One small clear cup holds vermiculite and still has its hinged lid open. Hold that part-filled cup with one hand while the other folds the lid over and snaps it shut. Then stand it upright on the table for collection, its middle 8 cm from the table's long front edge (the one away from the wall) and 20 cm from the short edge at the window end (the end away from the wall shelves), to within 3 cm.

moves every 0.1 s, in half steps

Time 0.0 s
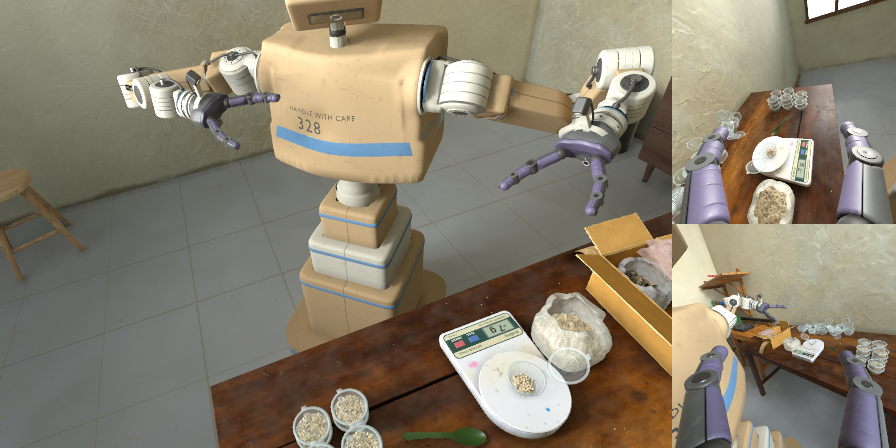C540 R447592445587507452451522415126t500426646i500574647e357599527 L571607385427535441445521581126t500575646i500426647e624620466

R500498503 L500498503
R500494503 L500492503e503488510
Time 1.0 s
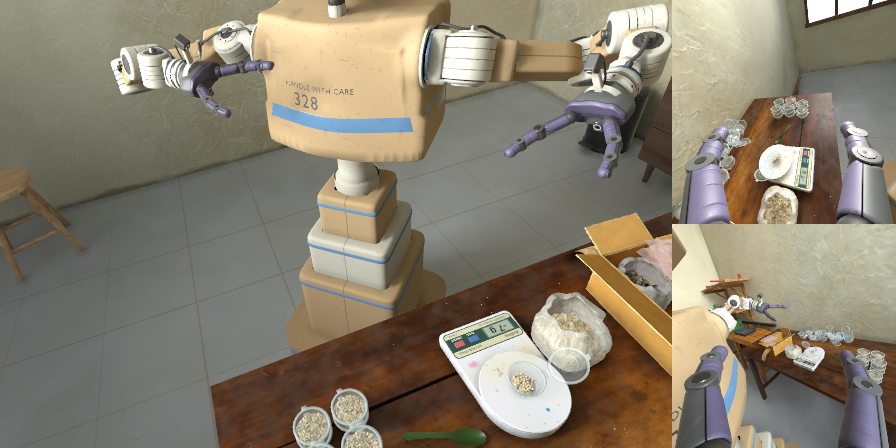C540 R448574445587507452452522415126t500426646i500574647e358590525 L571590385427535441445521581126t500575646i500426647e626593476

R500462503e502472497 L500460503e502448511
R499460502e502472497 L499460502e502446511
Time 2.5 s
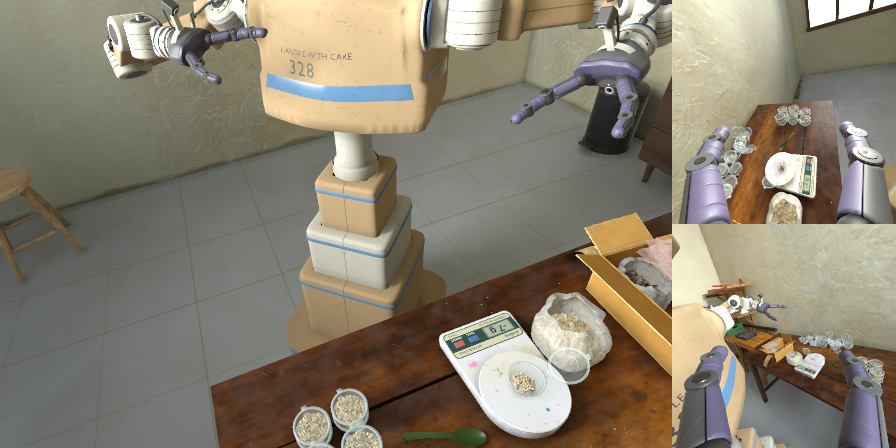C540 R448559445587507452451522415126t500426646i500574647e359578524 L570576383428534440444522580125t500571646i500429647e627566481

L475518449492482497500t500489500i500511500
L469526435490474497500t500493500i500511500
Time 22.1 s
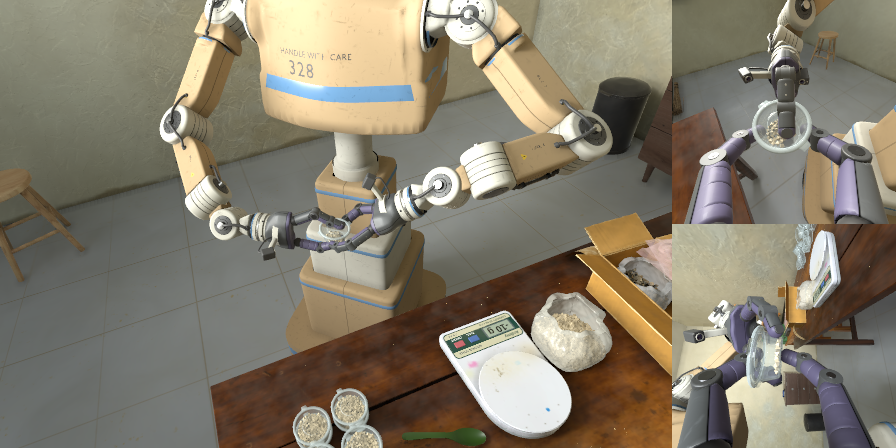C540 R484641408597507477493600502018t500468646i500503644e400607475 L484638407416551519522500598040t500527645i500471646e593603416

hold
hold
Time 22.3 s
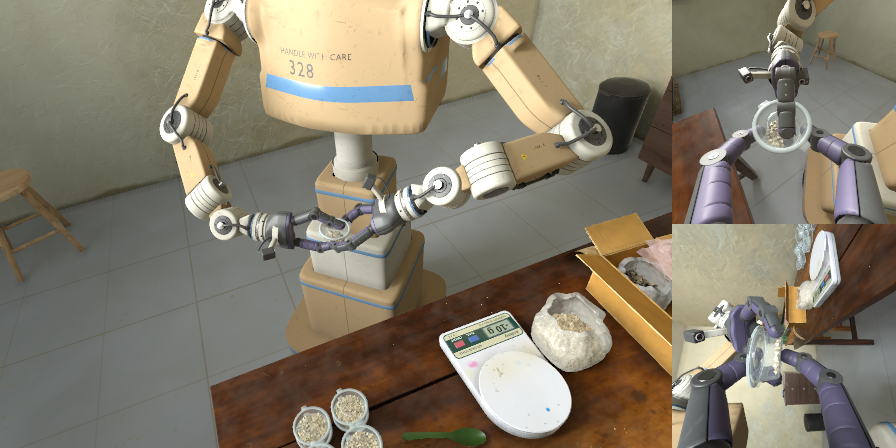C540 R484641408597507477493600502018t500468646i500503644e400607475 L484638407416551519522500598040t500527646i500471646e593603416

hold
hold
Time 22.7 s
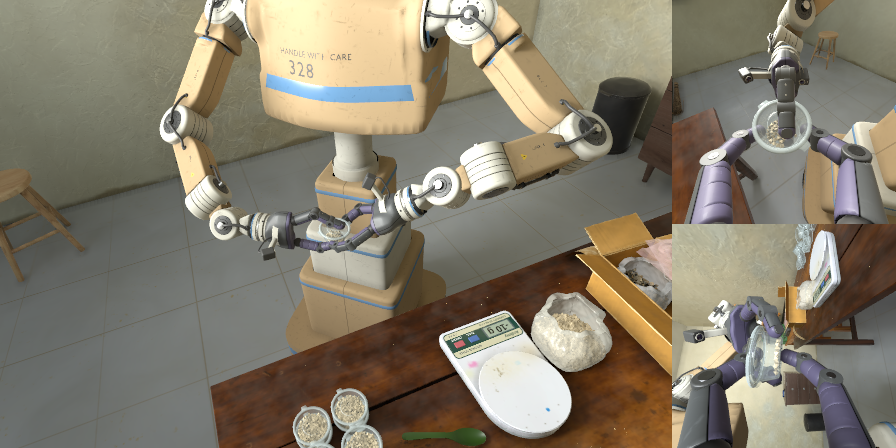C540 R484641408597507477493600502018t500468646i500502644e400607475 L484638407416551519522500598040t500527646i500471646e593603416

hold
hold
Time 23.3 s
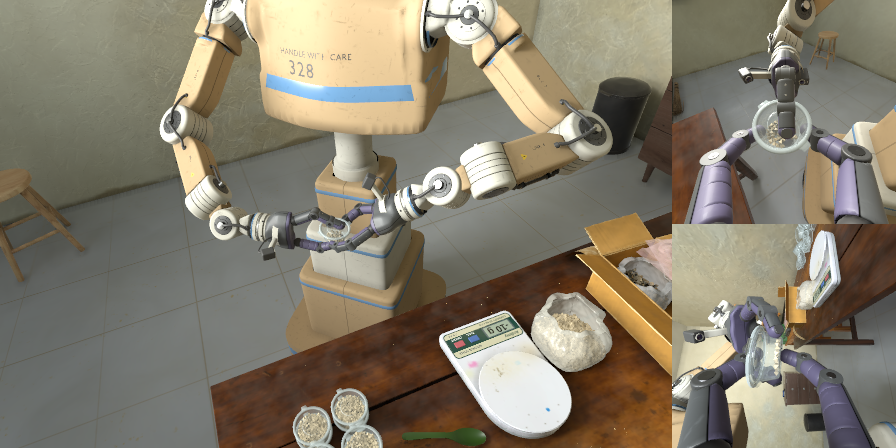C540 R484641408597507477493600502018t500468646i500502644e400607475 L484638407416551519522500598040t500527646i500471646e593603416

Rt500527491i500474484
hold
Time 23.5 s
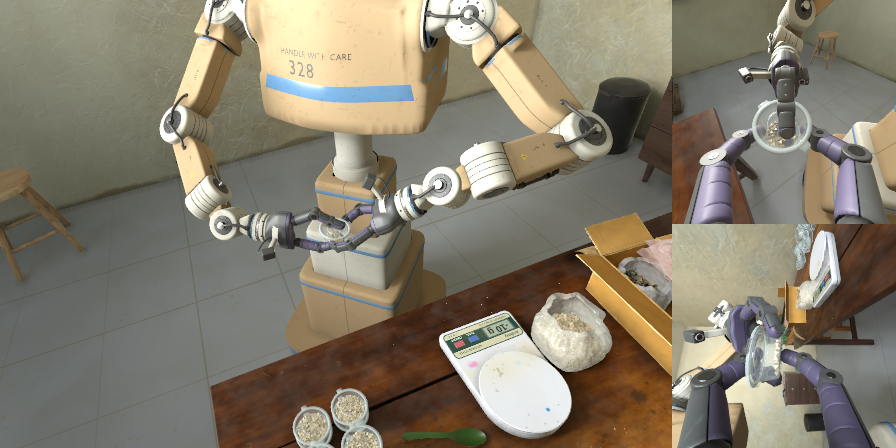C540 R484641408597507477493600502018t500468646i500502644e400607475 L484638407416551519522500598040t500527646i500471646e593603416

hold
hold
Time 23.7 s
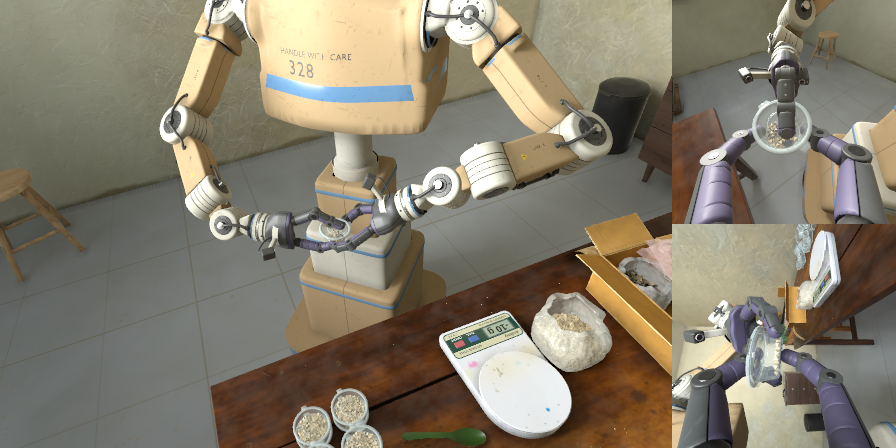C540 R484641408597507477493600502018t500468646i500503644e400607475 L484638407416551519522500598040t500527646i500471646e593603416

hold
hold
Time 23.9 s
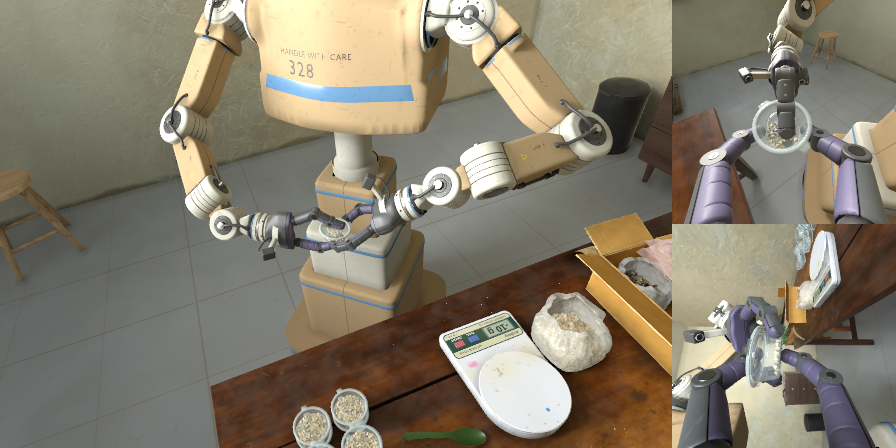C540 R484641408597507477493600502018t500468646i500503644e400607475 L484638407416551519522500598040t500527646i500471646e593603416

hold
hold
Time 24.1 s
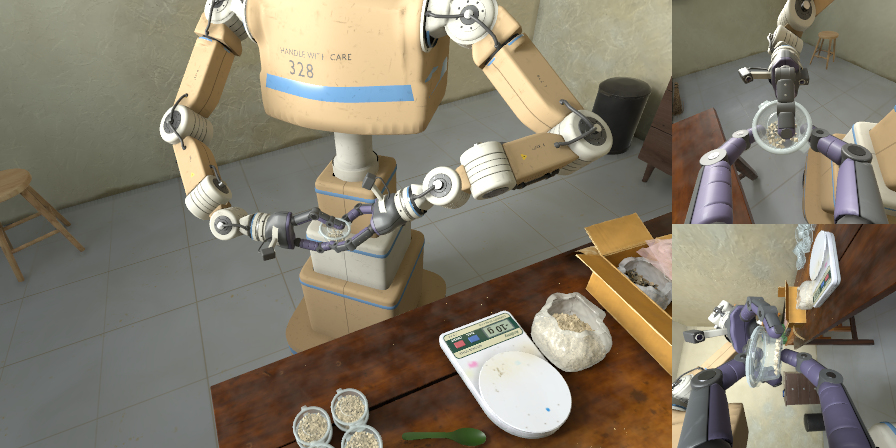C540 R484641408597507477493600502018t500468646i500503644e400607475 L484638407416551519522500598040t500527646i500471646e593603416

hold
hold
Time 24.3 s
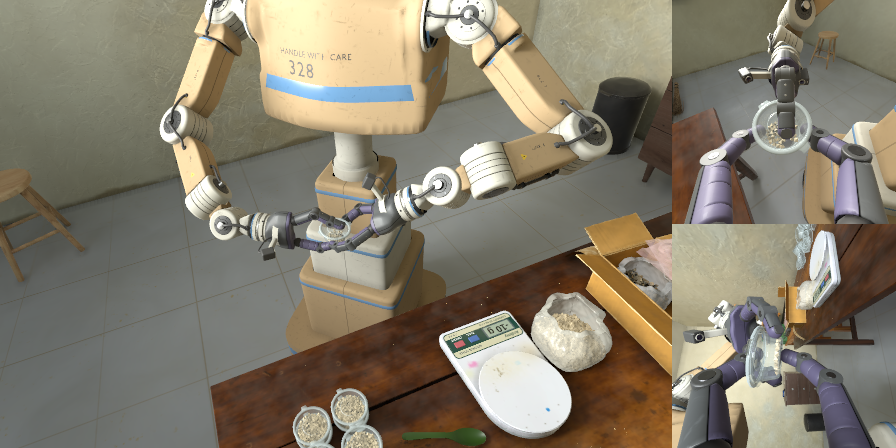C540 R484641408597507477493600502018t500468646i500503644e400607475 L484638407416551519522500598040t500527646i500471646e593603416

hold
R499500504499500502500
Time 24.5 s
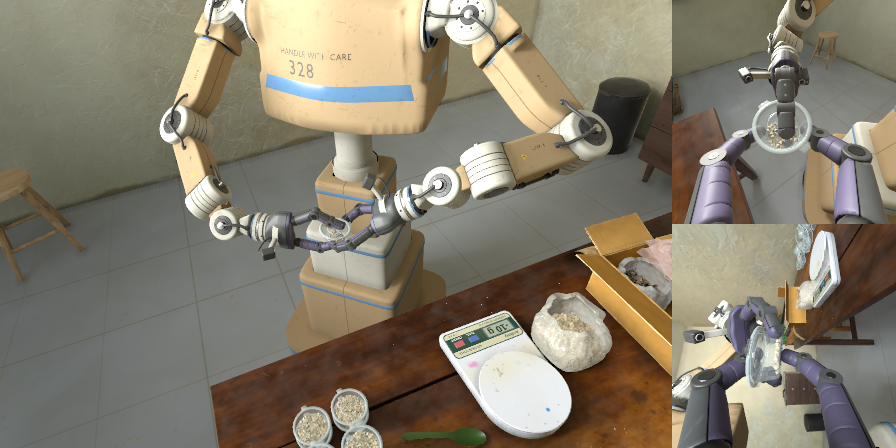C540 R484641408597507477493600502018t500468646i500503644e400607475 L484638407416551519522500598040t500527646i500471646e593603416

Ri500475485
hold
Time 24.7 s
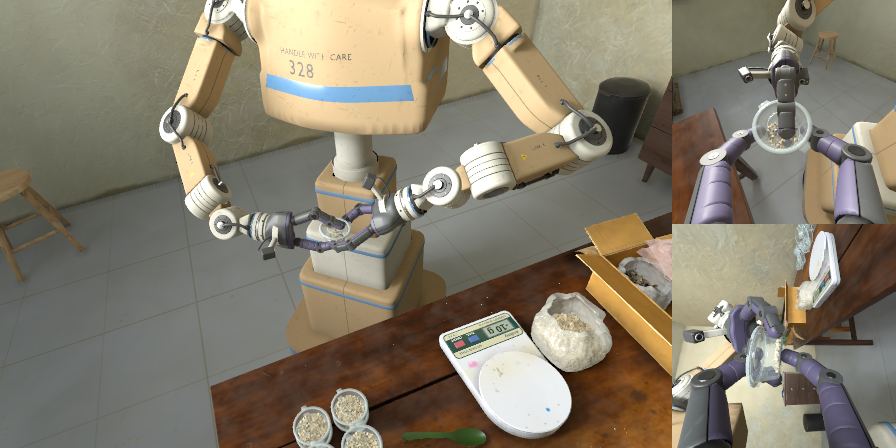C540 R484641408597508477493600501018t500468646i500503644e400607475 L484638407416551519522500598040t500527646i500471646e593603416

hold
hold
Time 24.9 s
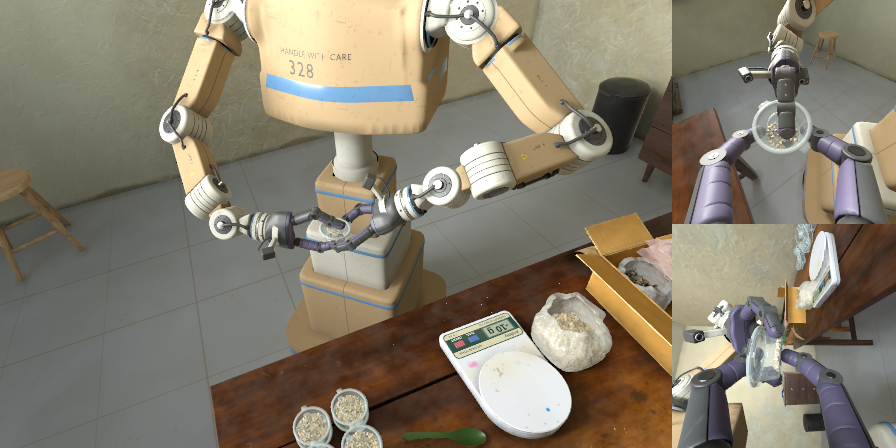C540 R484641408597508477493600501018t500468646i500503645e400607475 L484638407416551519522500598040t500527646i500471646e593603416

hold
hold
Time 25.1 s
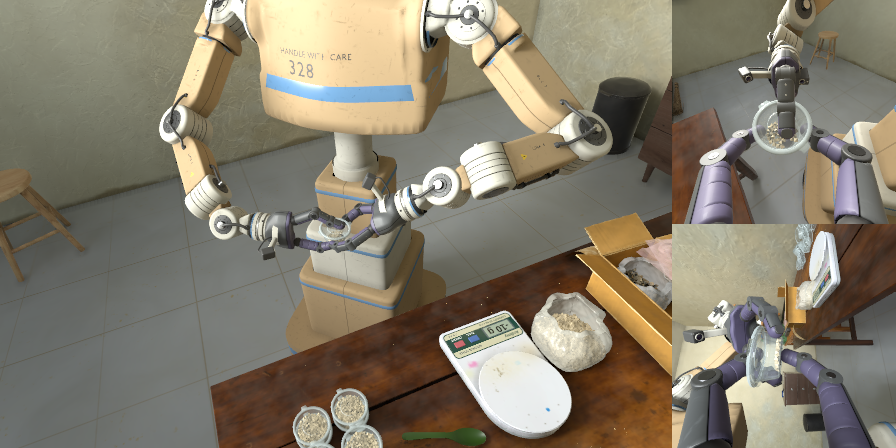C540 R484641408597508477493600501018t500468646i500503645e400607475 L484638407416551519522500598040t500527646i500471646e593603416

hold
hold
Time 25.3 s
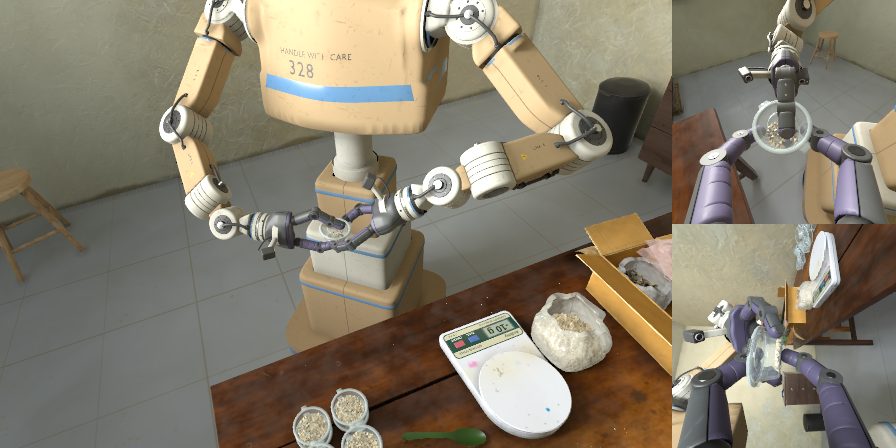C540 R484641408597508477493600501018t500468646i500503645e400607475 L484638407416551519522500598040t500527646i500471646e593603416

hold
hold
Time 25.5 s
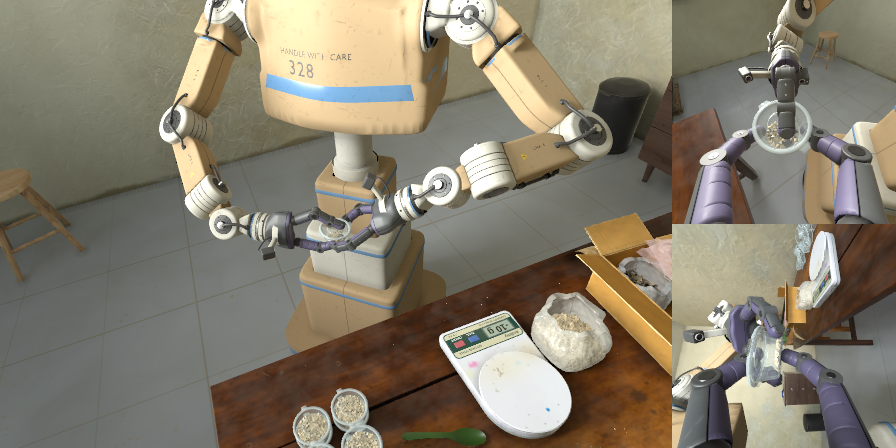C540 R484641408597508477493600501018t500468646i500503645e400607475 L484638407416551519522500598040t500527646i500471646e593603416

hold
hold
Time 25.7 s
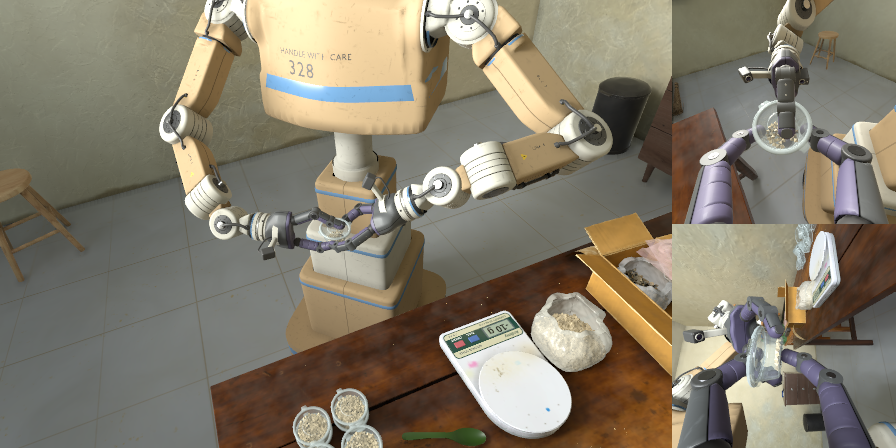C540 R484641408597508477493600501018t500468646i500503645e400607475 L484638407416551519522500598040t500527646i500471646e593603416

hold
hold
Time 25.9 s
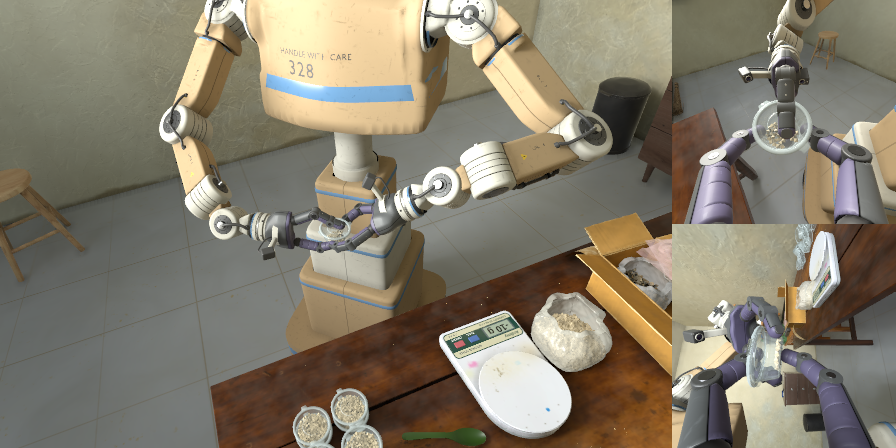C540 R484641408597508477493600501018t500468646i500503645e400607475 L484638407416551519522500598040t500527646i500471646e593603416

hold
hold
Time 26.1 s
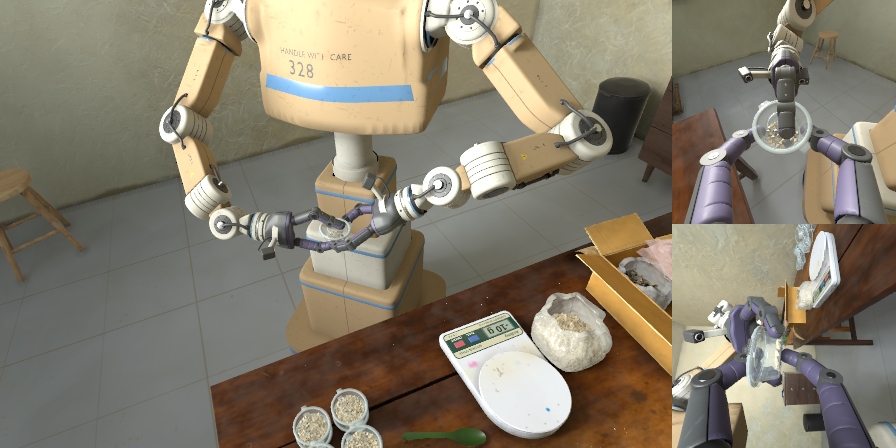C540 R484641408597508477493600501018t500468646i500503645e400607475 L484638407416551519522500598040t500527646i500471646e593603416

hold
hold
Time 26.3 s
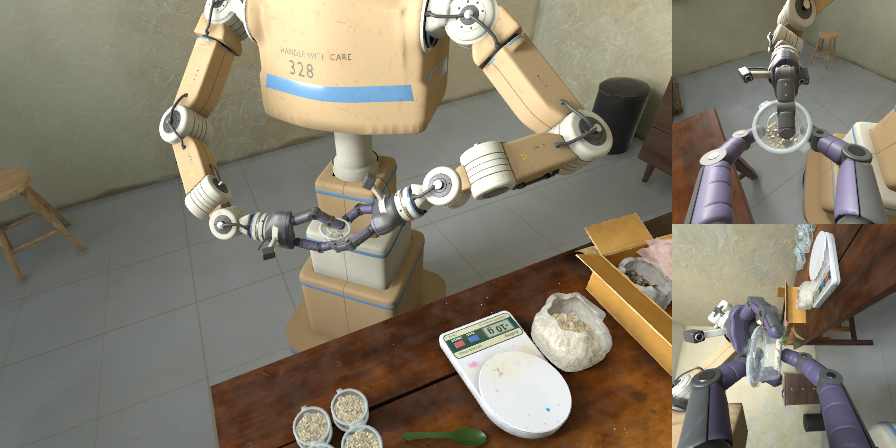C540 R484641408597508477493600501018t500468646i500503645e400607475 L484638407416551519522500598040t500527646i500471646e593603416

hold
hold
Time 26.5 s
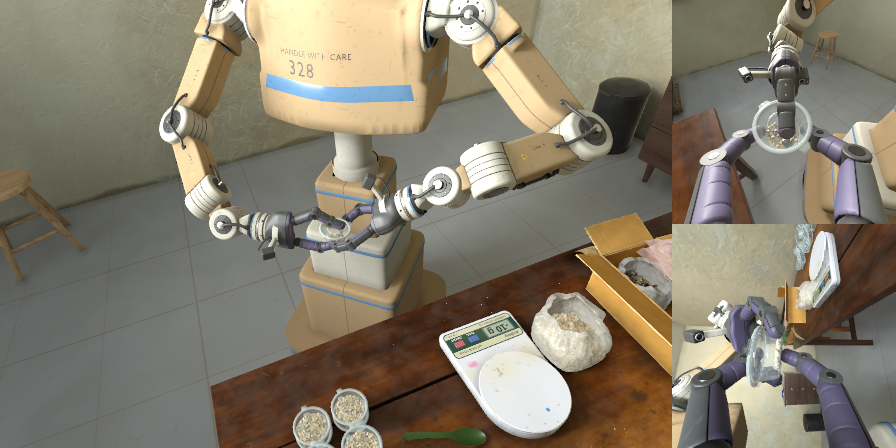C540 R484641408597508477493600501018t500468646i500503645e400607475 L484638407416551519522500598040t500527646i500471646e593603416

Rt500527490i500475486
hold
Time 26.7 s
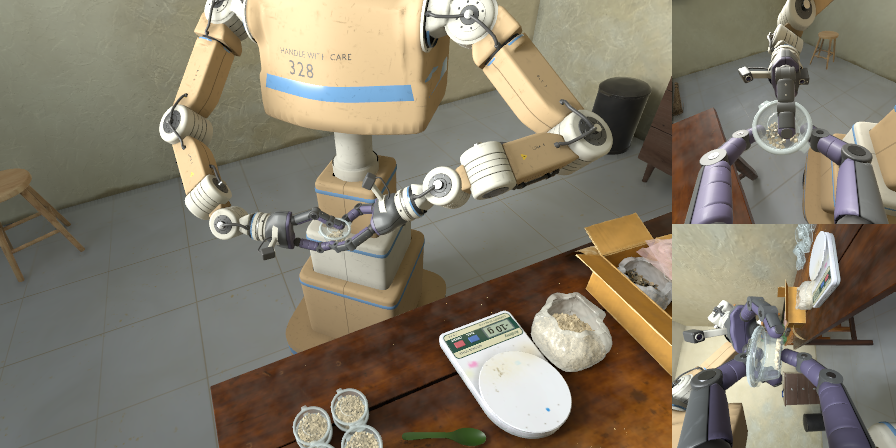C540 R484641408597508477493600501018t500468645i500503645e400607475 L484638407416551519522500598040t500527646i500471646e593603416

Rt500526492i500470480
hold
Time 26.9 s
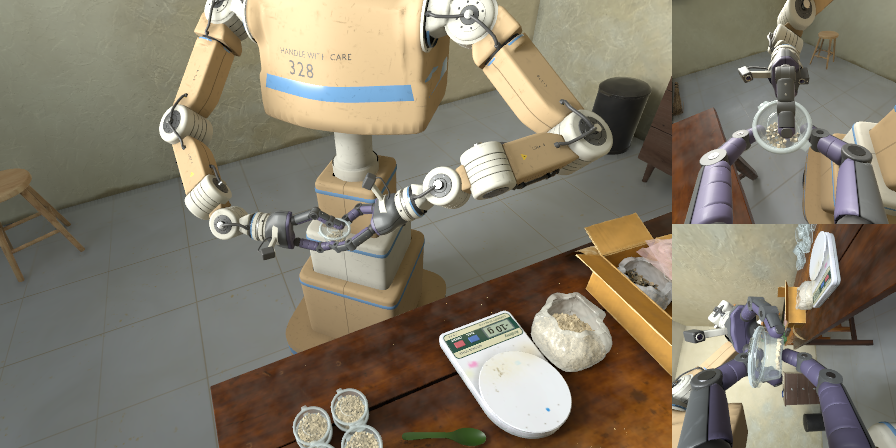C540 R484641408597508477493600501018t500468645i500503645e400607475 L484638407416551519522500598040t500527646i500471646e593603416

hold
hold
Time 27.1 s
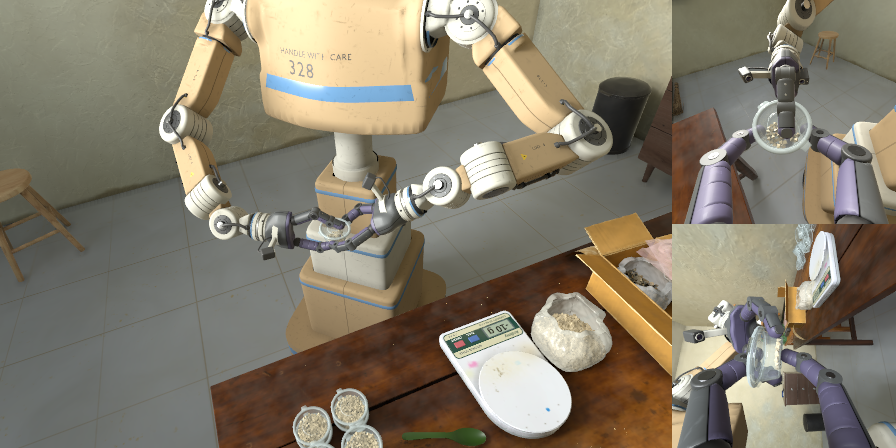C540 R484641408597508477493600501018t500468646i500503645e400607475 L484638407416551519522500598040t500527646i500471646e593603416

hold
hold
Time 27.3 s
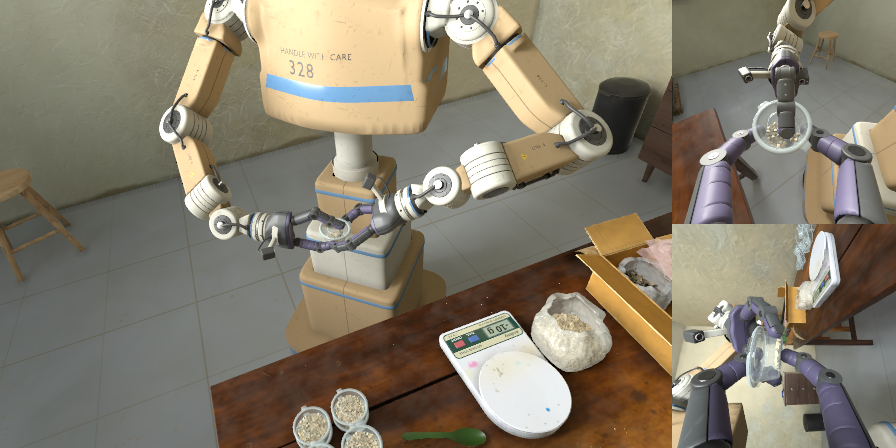C540 R484641408597508477493600501018t500468646i500503645e400607475 L484638407416551519522500598040t500527646i500471646e593603416

hold
hold
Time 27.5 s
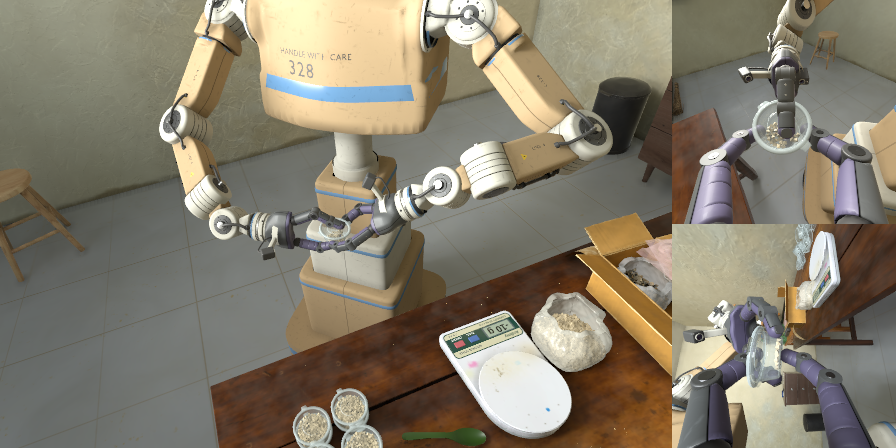C540 R484641408597508477493600501018t500468646i500503645e400607475 L484638407416551519522500598040t500527646i500471646e593603416

Rt500518495i500480488
R499498504t500504499i500495498
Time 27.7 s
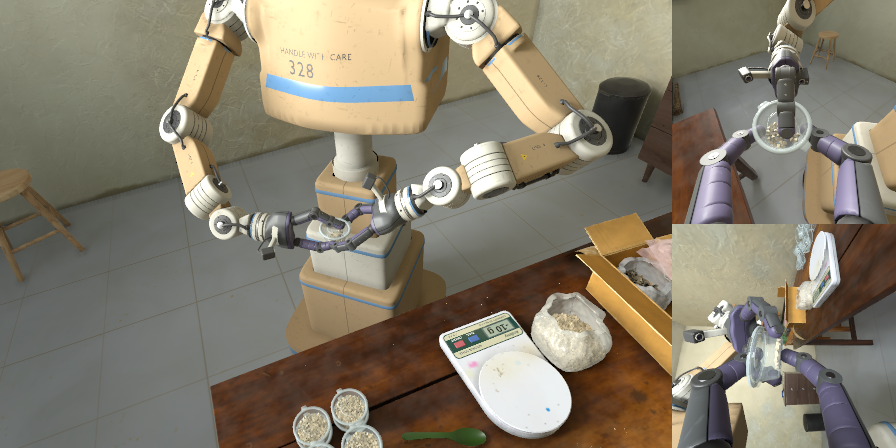C540 R484641408597508477493600501019t500468646i500503645e400607475 L484638407416551519522500598040t500527646i500471646e593603416

R499494504t500498500i500501500
R500490503t500497500i500504500
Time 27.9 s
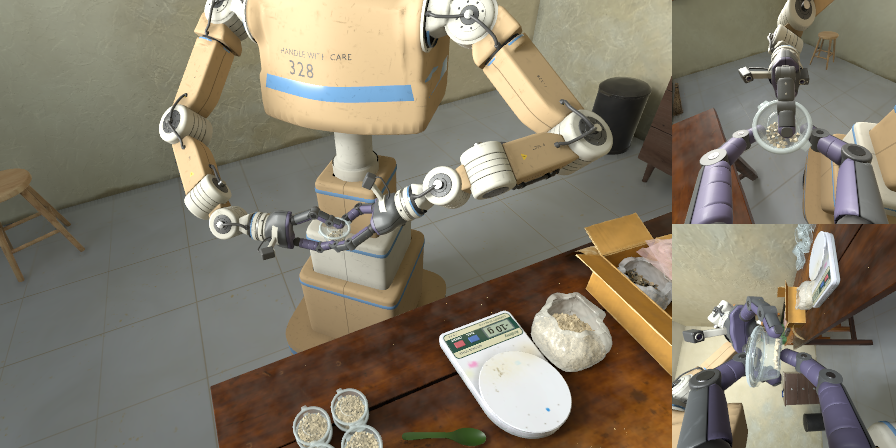C540 R484641408597508477492600502021t500465646i500503645e400607475 L484638407416551519522500598039t500527646i500471646e593603416

R500488503t500495500i500509500
R500486503t500489500i500529500
